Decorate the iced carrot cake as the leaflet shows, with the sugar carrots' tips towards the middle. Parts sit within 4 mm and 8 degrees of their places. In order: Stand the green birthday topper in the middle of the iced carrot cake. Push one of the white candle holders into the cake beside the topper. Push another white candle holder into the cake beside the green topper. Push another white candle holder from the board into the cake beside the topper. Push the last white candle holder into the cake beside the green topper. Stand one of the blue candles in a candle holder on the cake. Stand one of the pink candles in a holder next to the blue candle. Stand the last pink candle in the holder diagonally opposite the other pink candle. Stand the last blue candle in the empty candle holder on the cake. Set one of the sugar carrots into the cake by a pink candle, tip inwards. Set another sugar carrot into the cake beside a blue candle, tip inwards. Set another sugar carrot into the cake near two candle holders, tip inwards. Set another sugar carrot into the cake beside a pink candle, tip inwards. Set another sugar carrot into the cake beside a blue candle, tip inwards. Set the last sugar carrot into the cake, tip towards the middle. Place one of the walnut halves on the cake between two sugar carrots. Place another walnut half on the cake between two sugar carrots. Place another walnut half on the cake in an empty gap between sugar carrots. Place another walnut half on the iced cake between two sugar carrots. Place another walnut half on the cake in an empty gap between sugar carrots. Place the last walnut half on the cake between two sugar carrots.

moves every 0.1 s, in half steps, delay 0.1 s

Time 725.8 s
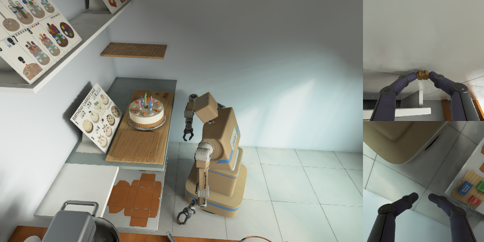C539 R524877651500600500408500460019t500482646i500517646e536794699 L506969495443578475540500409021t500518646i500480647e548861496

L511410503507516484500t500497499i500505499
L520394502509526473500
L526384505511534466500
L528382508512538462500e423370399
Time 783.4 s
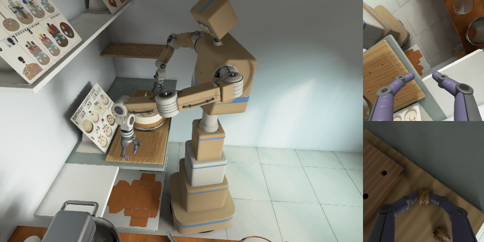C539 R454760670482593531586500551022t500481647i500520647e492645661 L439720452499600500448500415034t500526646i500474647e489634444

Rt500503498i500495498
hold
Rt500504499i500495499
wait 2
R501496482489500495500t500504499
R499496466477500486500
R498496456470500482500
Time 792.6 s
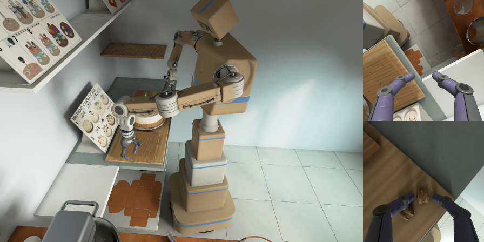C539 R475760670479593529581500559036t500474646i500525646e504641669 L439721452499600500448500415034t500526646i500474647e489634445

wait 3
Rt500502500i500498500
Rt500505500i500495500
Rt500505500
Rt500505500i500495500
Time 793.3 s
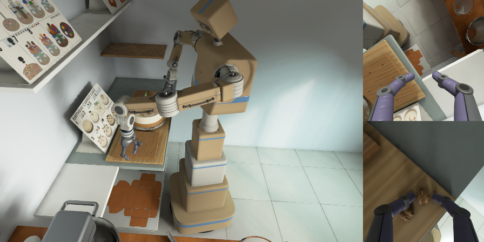C539 R475760670479593529581500559030t500477646i500524647e504641669 L439720452499600500448500415034t500526646i500474647e489634444

Rt500505500i500495500
Rt500505500i500495500
Rt500505500i500495500
Rt500502499i500495498
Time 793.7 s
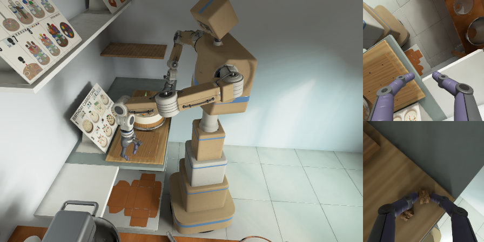C539 R475760670479593529581500559023t500482646i500521647e504641669 L439720452499600500448500415034t500526646i500474647e489634444

Rt500502499i500494498
Rt500504498i500492497
Ri500493498
hold
hold
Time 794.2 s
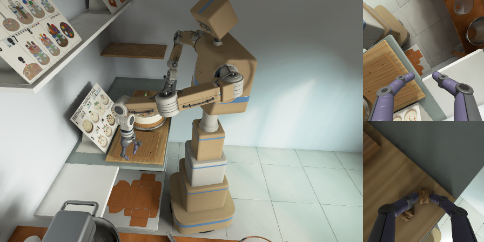C539 R475760670479593529581500559021t500482646i500520647e504641669 L439720452499600500448500415034t500526646i500474647e489634444

R490498493496500496500
R476496485491500492500
R461496480487500490500
R461498480486500489500
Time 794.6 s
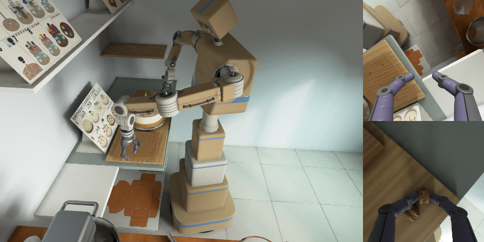C539 R472760668482595525581500559021t500483646i500520647e502641669 L439720452499600500448500415034t500526646i500474647e489634444

R460498478486502489500
R461498477486500489500
R460498478486500489500
R460498478486500489500
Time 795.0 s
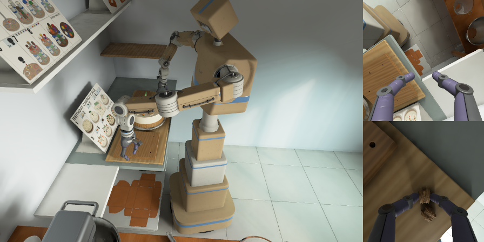C539 R463760664490598515581500559020t500483645i500520647e497642666 L439720452499600500448499415034t500526646i500474647e489634445

R458498477486500489500
R460498478486500489500
R464498480487500490500
R470500482488500492500t500502500i500495499
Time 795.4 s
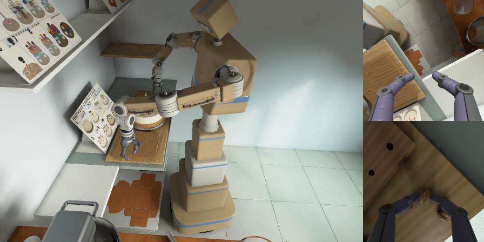C539 R455760660497600504581500559020t500484645i500520646e491644661 L439720452499600500448499415034t500526646i500474647e489634444

R483500489t500501500i500498500
R494502494t500499500i500501500
Rt500497500i500502500
hold
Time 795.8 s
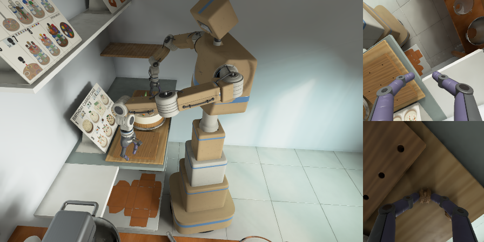C539 R452760658500600500581499558024t500482646i500523647e487646656 L439720452499600500448500415034t500526646i500474647e489634444

hold
Rt500504500
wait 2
Rt500501499i500497499
R506500500500500500500t500501499i500494499
Rt500502499
hold
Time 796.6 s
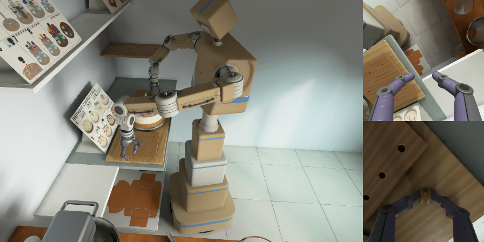C539 R451760658500600500581499558024t500483645i500523646e487646656 L439720452499600500448500415034t500526646i500474647e489634444

hold
R504478496i500496499
R505456489499496501500t500501500
R512436462499488501500i500498500
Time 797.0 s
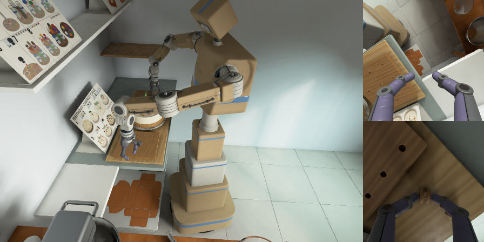C539 R452756657500600500581500559023t500483646i500522646e488643659 L439721452499600500448500415034t500526646i500474647e489634444

R518428429500480500500
R522418408500476500500
R523414400500474500500t500502499
R522410396501472499500i500497499e486464495
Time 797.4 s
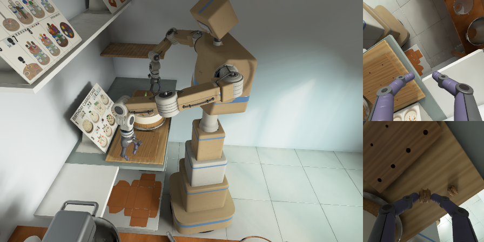C539 R454743643499600500572501569023t500483646i500522647e490636662 L439720452499600500448500415034t500526646i500474647e489634444

R523412398500470497500e471468481
R523416392500470497500t500502500e460470470
R526424386500470497500e448474456
R525444381501470499500e435484435
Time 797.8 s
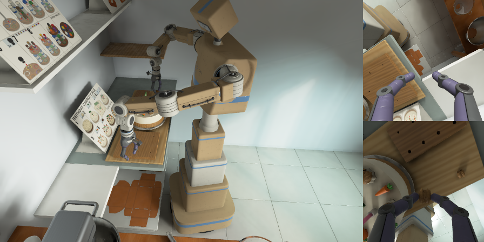C539 R458726622499600500556501583023t500483646i500522647e487629661 L439721452499600500448500415034t500526646i500474647e489634445

R528464372501470499500e426492415
R529484365500470497500e424498400
R528496372500472497500e429490386
R526514389499474499500e445502390
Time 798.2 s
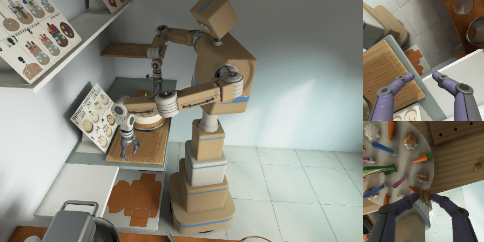C539 R463720596500600500537500593023t500483646i500522647e473627645 L439721452499600500448500415034t500526646i500474647e489634444

R521528417500478500500e465518415
R514538453500484500500e483532448
R507536484e495528479
R503524500497498500500e501518496
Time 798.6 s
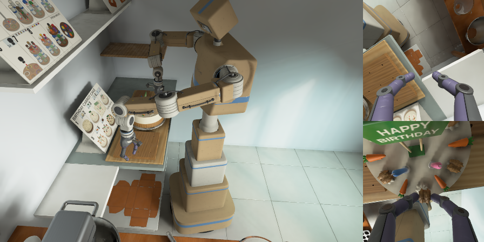C539 R466727581500600501524499597023t500483646i500522647e464631626 L439721452499600500448500415034t500526646i500474647e489634444

hold
hold
hold
R503498500
R501500501500496500500
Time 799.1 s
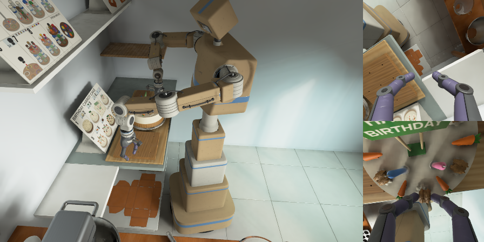C539 R466728581500600500524500597023t500483646i500522647e464631627 L439721452499600500448500415034t500526646i500474647e489634444

R500500500500492500500
R501500499500492500500
R501500499500492500500
R501502499500492500500
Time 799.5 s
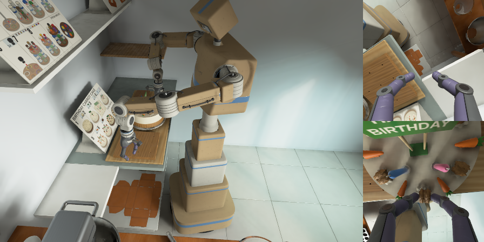C539 R466729581500600500519500598023t500483646i500522647e464632627 L439721452499600500448500415034t500526646i500474647e489634444

R501502499500492500500
R501500499500492500500
R501500499500490500500
R501500499500490503500
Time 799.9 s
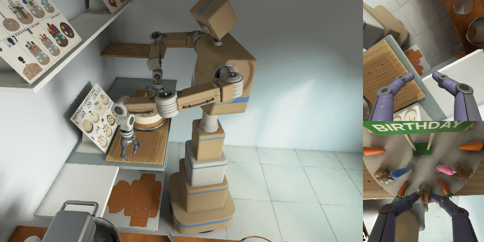C539 R465730581500600500513500599023t500483646i500522647e464632626 L439721452499600500448500415034t500526646i500474647e489634444

R501502499500492503500
R503504500500494500500
R501504501500494500500i500498500
R501502501t500501500i500499500
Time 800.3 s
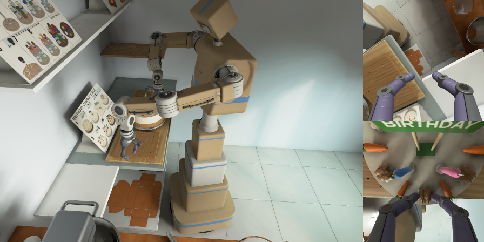C539 R465731581500600500508500600023t500483646i500522647e464632626 L439721452499600500448500415034t500526646i500474647e489634444

Rt500499500i500501500
Rt500496500i500503500
Rt500494500i500505500
Rt500491500i500506500
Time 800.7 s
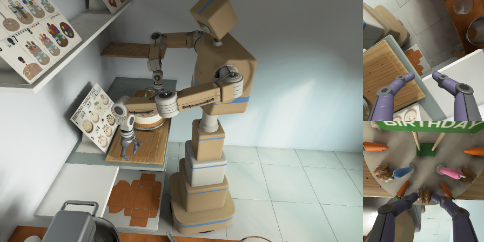C539 R465731581499600500506500600027t500480646i500524647e464633626 L439721452499600500448500415034t500526646i500474647e489634444

Rt500494500i500501500
hold
hold
hold
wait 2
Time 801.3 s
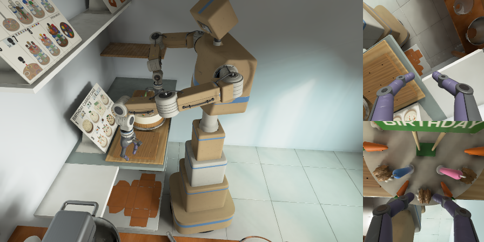C539 R465731581499600500506500600036t500473646i500526647e464633626 L439721452499600500448500415034t500526646i500474647e489634444

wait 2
R503478500
R503458506
R505446527500502503500
R507450554502502507500
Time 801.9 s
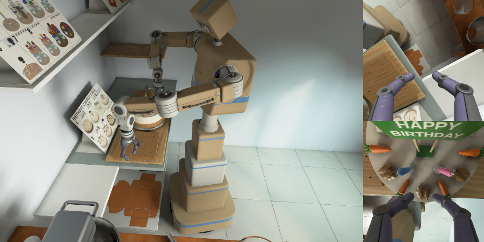C539 R465726582499600500506500600036t500473646i500526647e464630627 L439721452499600500448500415034t500526646i500474647e489634444

R511466590502504510500
R514488618502504510500
R516504634502504510500
R517514633502504510500e593502619
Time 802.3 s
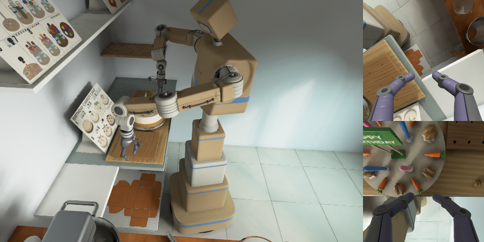C539 R467721601492600500509500600036t500473646i500526647e472626644 L439721452499600500448500415034t500526646i500474647e489634444

R514530624500504511500
R514548616502504513500
R514564613503504511500
R514572607502504513500
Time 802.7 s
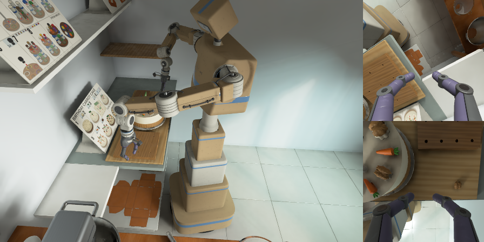C539 R470729626485599501512500599036t500473646i500526647e494628666 L439720452499600500448500415034t500526646i500474647e489634444

R512574609502504513500
R512574609502504513500
R512570600502504513500
R510562585502502513500
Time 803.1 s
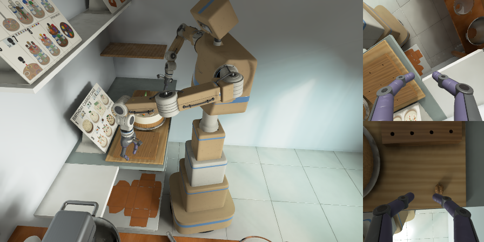C539 R472746651477597504515500599036t500473646i500526647e510632674 L439720452499600500448500415034t500526646i500474647e489634444

R507550554
R502538521500500506500
R502522504
hold
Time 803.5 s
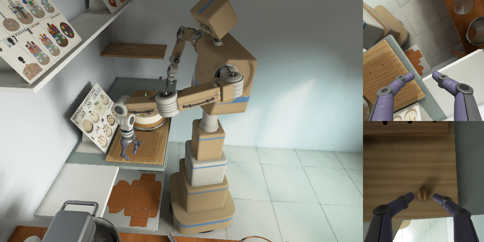C539 R473755659474596505516500599036t500473646i500526647e509635673 L439721452499600500448500415034t500526646i500474647e489634444

hold
R503498497
Rt500501500i500498500
R503502497t500504499i500494499
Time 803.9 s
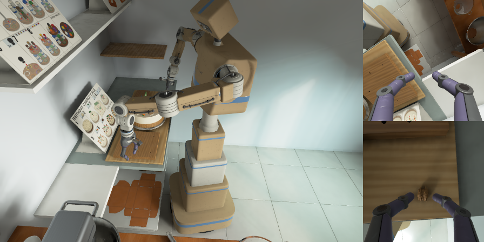C539 R473755659473596504516500599036t500473646i500526647e509636673 L439720452499600500448500415034t500526646i500474647e489634444

R503506497t500501500i500499500e496512496
R503508497e500512497
R503508497t500499500
R501510499
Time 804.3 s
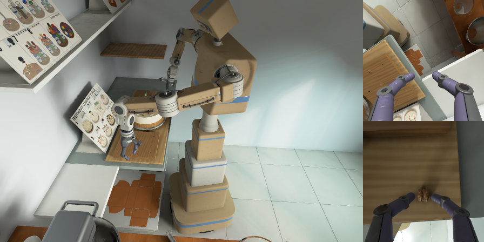C539 R473757659473596504516500599033t500475646i500524647e508637672 L439720452499600500448500415034t500526646i500474647e489634444

R501510499
R501508499
R501508499
R503508497
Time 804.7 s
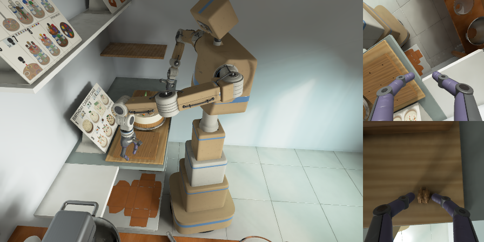C539 R473760659473596504516500599033t500475646i500524647e507639671 L439721452499600500448500415034t500526646i500474647e489634444

R503496497
hold
hold
hold
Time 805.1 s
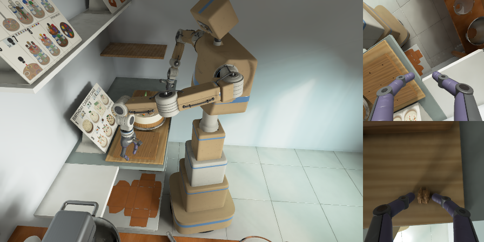C539 R473760659473596504516500599033t500475646i500525646e507639671 L439721452499600500448500415034t500526646i500474647e489634445

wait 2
Rt500504500i500495500
hold
Rt500504501
Rt500504501i500494500
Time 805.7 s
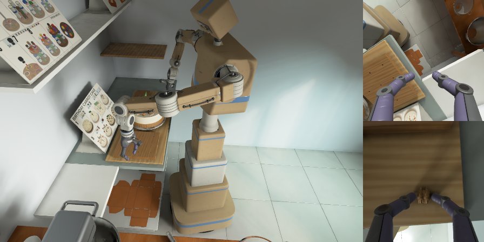C539 R473760659473596505516500599029t500478646i500523647e507639671 L439720452499600500448500415034t500526646i500474647e489634444

Rt500505500i500495500
Rt500506500i500494500
R503498500t500503499i500496499
Rt500504498i500494498
hold
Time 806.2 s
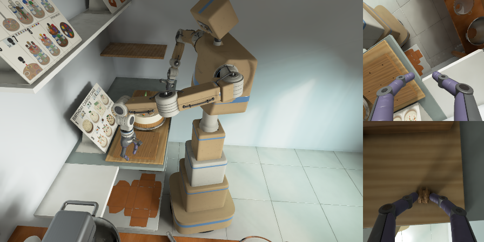C539 R473760659473596504516500599022t500481647i500519647e507639671 L439720452499600500448500415034t500526646i500474647e489634445

hold
hold
R498498490497500492500
R494498483497500480500
R492498476495500473500
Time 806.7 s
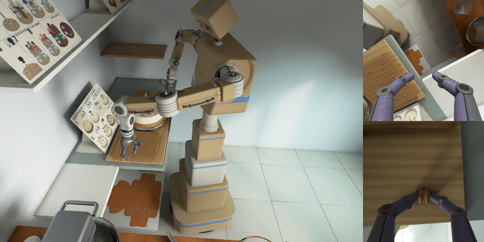C539 R473760658477597504516500599022t500482646i500520647e507639671 L439720452499600500448499415034t500526646i500474647e489634444

R491498478497502472500
R491496478495502473500
R494496480497500477500t500502500i500495499
R497498486497500486500t500501500i500498500
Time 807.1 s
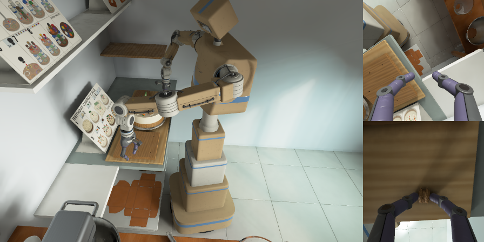C539 R471760654495600500517500599021t500482646i500520647e500640667 L439721452499600500448500415034t500526646i500474647e489634445

Rt500499500i500501500
R500500497t500497500i500502500
R501500499
Rt500499500
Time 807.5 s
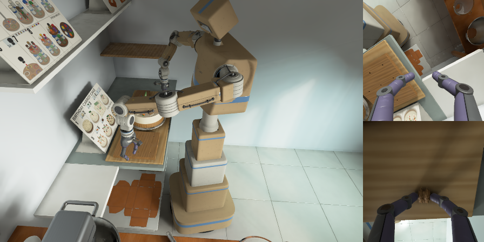C539 R471760653500600499517501599025t500480646i500521647e497641666 L439720452499600500448499415034t500526646i500474647e489634444

Rt500505500i500495500
hold
Rt500501500i500499500
Rt500502498i500495498
hold
Rt500504499i500493498
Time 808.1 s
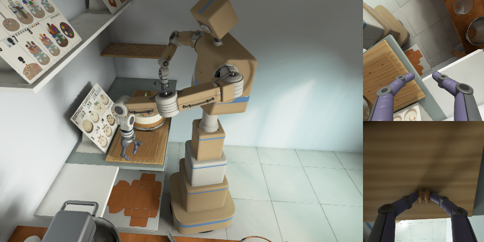C539 R471760653500600500517500599023t500481646i500521647e497641665 L439720452499600500448500415034t500526646i500474647e489634444

hold
Ri500494499
hold
R501494499
R501478496t500501499i500496499
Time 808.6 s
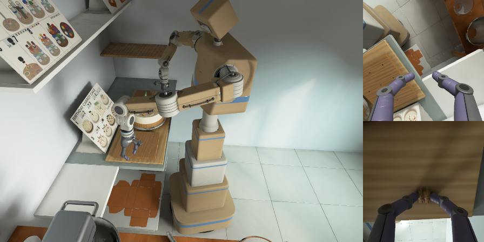C539 R471760653500600500517500599022t500482646i500521646e497641665 L439720452499600500448500415034t500526646i500474647e489634444

R496456490501500501500
R479436467501498501500t500502499
R462422441
R450416425501496499500
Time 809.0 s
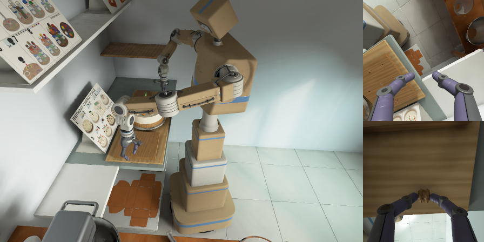C539 R469752650499600500516500599023t500481646i500520647e498637667 L439720452499600500448499415034t500526646i500474647e489634444

R443410418500494497500
R444408416
R444408416501496499500
R443412415501496499500e435468446
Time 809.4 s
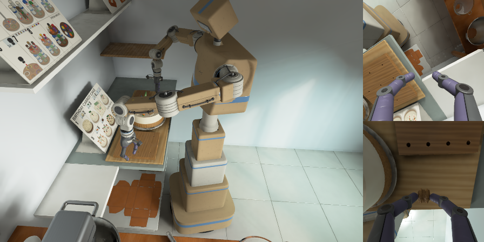C539 R457735635499600500513500599023t500481646i500520647e491632664 L439721452499600500448500415034t500526646i500474647e489634444

R436416411500496500500e426464432
R423436410500496500500
R414458410501494499500
R407478409
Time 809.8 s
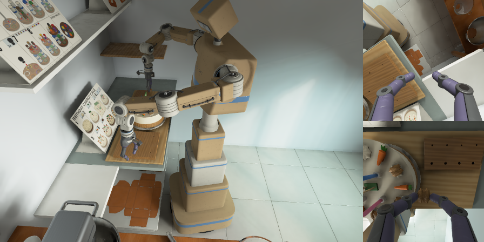C539 R443719618499600500510500599023t500481646i500520647e477626652 L439721452499600500448500415034t500526646i500474647e489634444

R406490410500496500500
R407498409500496500500
R416506409500494503500
R463526415
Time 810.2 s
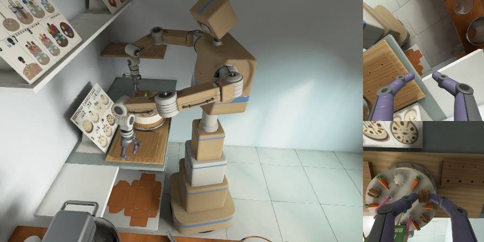C539 R423717599501600500507500600023t500481646i500520647e464626626 L439721452499600500448499415034t500526646i500474647e489634444

R505544425
R526550456
R519542480
R508524497
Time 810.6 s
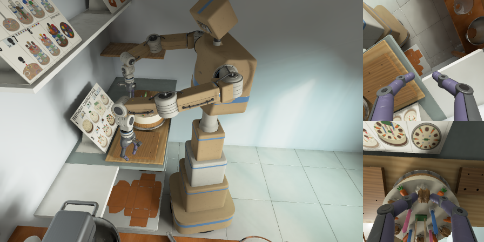C539 R419725584500600500505500600023t500481646i500520647e461632609 L439721452499600500448500415034t500526646i500474647e489634444

R504508501
R504498501
hold
hold
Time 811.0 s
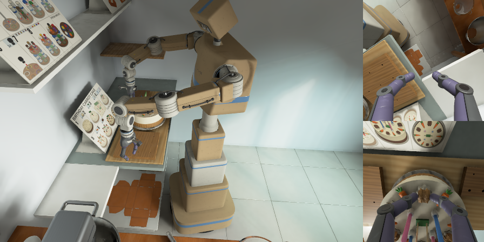C539 R419728583500600500505500600023t500481646i500520647e462634609 L439721452499600500448500415034t500526646i500474647e489634444

R504500501
R504504501
R506506503500502500500
R506506503
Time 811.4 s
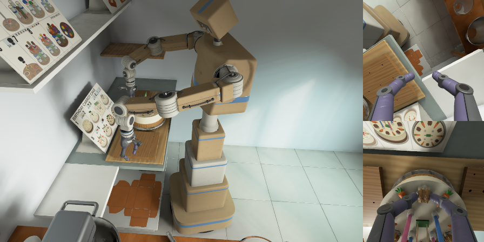C539 R419729583500600500505500600023t500481646i500520647e462634608 L439721452499600500448500415034t500526646i500474647e489634444

R506506503
R504506501t500502500
Rt500501500i500499500
Rt500499500i500501500
